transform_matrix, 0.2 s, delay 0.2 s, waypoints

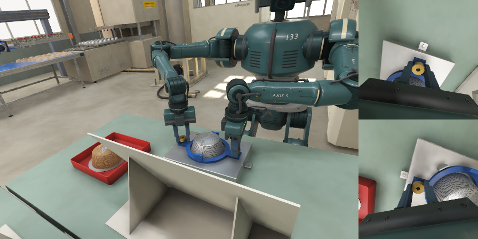R 485 -240 58, 1 1 -100, -51 86 0, 29. L 484 -36 57, 0 -1 -100, 100 10 0, 30. Base. Camera 1037 129 478, -74 -50 -45, -51 85 -11
right matrix: -0.858 -0.513 0.008 0.485 -0.513 0.858 0.010 -0.240 -0.012 0.005 -1.000 0.058; gripper: 0.029
left matrix: -0.095 0.995 -0.002 0.484 0.995 0.095 -0.014 -0.036 -0.014 -0.003 -1.000 0.057; gripper: 0.030
base: 0.000 0.000 0.000

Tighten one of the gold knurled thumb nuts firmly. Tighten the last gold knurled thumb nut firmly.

right matrix: -0.862 -0.506 0.003 0.485 -0.506 0.862 0.015 -0.240 -0.010 0.011 -1.000 0.058; gripper: 0.000
left matrix: -0.100 0.995 0.001 0.485 0.995 0.100 -0.013 -0.035 -0.013 0.000 -1.000 0.057; gripper: 0.000
